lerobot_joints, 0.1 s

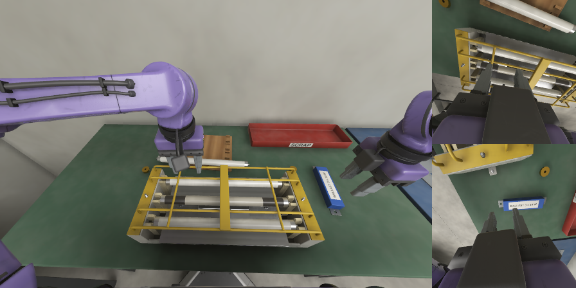R joints 114 92 100 130 1 -157 22, 319 -354 149, 0 0 -100, 100 -2 0, 38. L joints 142 34 71 116 -14 -104 107, 358 75 168, 0 0 -100, 3 -100 0, 50. Torso joints 625. Base. Head 0 46. Camera 131 0 489, 70 0 -72, 0 -100 0
{"right_j1.pos": 114.3, "right_j2.pos": 92.0, "right_j3.pos": 100.0, "right_j4.pos": 129.9, "right_j5.pos": 0.6, "right_j6.pos": -156.6, "right_j7.pos": 21.8, "right_grip.pos": 40, "left_j1.pos": 142.0, "left_j2.pos": 34.5, "left_j3.pos": 71.5, "left_j4.pos": 115.6, "left_j5.pos": -14.5, "left_j6.pos": -103.7, "left_j7.pos": 106.6, "left_grip.pos": 53, "t1.pos": 625.5, "forward.pos": 0.0, "left.pos": 0.0, "turn_left.pos": 0.0, "pan.pos": -0.1, "tilt.pos": 45.8}

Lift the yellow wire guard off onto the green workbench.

{"right_j1.pos": 114.2, "right_j2.pos": 92.0, "right_j3.pos": 100.0, "right_j4.pos": 129.8, "right_j5.pos": 0.7, "right_j6.pos": -156.7, "right_j7.pos": 22.0, "right_grip.pos": 40, "left_j1.pos": 142.1, "left_j2.pos": 24.7, "left_j3.pos": 75.9, "left_j4.pos": 113.3, "left_j5.pos": -12.8, "left_j6.pos": -99.1, "left_j7.pos": 109.5, "left_grip.pos": 53, "t1.pos": 625.7, "forward.pos": 0.0, "left.pos": 0.0, "turn_left.pos": 0.0, "pan.pos": -0.2, "tilt.pos": 45.8}
